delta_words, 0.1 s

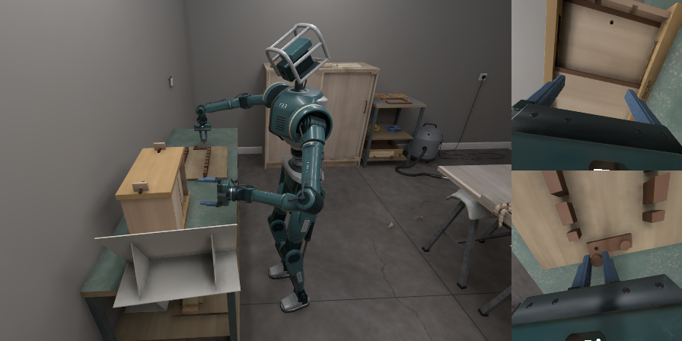R -355 754 1776, 0 100 1, -100 0 -8, 20. L -236 683 1028, -100 -2 7, -2 100 -1, 110. Base. Camera 840, 0 49 87, 100 0 0

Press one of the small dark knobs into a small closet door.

R up 18 tipaway 0 close 20 L right 0 B500500500
